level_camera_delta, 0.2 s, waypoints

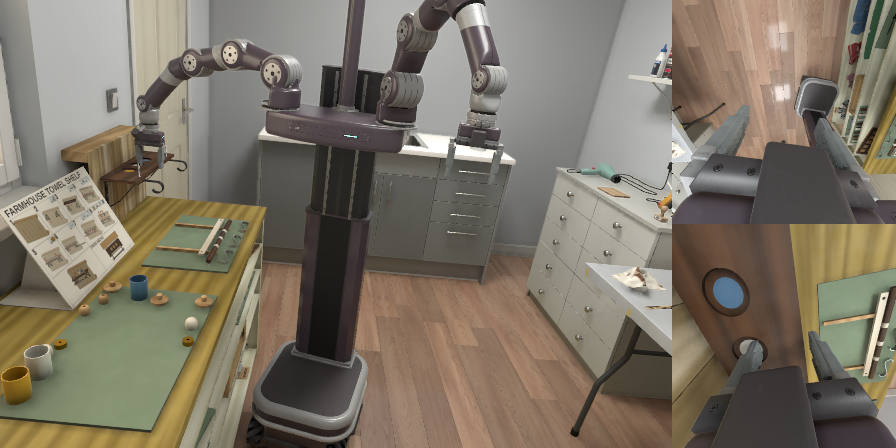R -647 520 1756, -1 100 0, 100 1 1, 68. L 358 284 1134, 0 100 0, -97 0 25, 94. Base. Camera 739, 4 37 93, 99 -10 0

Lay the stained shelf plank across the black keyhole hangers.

R500501500500500500499 L500500500
